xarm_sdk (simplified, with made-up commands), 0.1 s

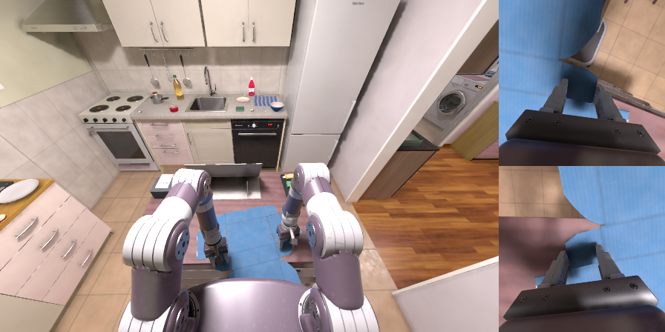R 351 -182 909, -28 0 -96, -20 98 6, 52. L 282 131 907, -26 -11 -96, -21 98 -5, 52. Base. Camera 27 -1 1751, 72 0 -69, -1 -100 0
right.set_servo_cartesian([350.6, -182.4, 908.5, 176.6, -15.6, -167.4])
right.set_gripper_position(473)
left.set_servo_cartesian([281.7, 131.5, 907.4, -176.7, -15.8, -168.9])
left.set_gripper_position(469)
base.move(0.0, 0.0, 0.0)

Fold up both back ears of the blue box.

right.set_servo_cartesian([346.6, -174.6, 921.8, 175.4, -15.9, -166.9])
right.set_gripper_position(454)
left.set_servo_cartesian([285.6, 122.7, 921.8, -175.5, -15.8, -169.5])
left.set_gripper_position(452)
base.move(-0.1, 0.1, 0.0)
